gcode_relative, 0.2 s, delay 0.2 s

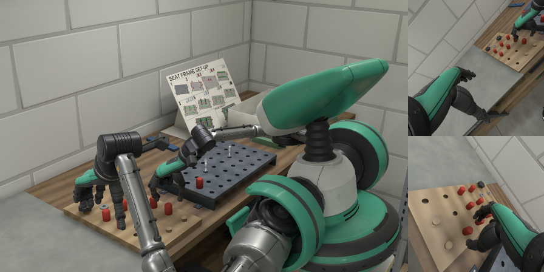R 512 25 82, 0 -1 -100, 86 51 0, 54, tips 15 12 124, 24 81 125, 6 81 125, -10 40 66, -21 39 59. L 359 382 270, 0 0 -100, -97 24 0, 96, tips 15 12 123, 21 -106 124, 4 -106 125, -13 -107 122, -28 -104 102. Base. Camera -306 920 804, 56 -73 -40, -79 -61 1

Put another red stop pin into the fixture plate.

T1 G91 G1 X0.3 Y0.3 Z-1.2
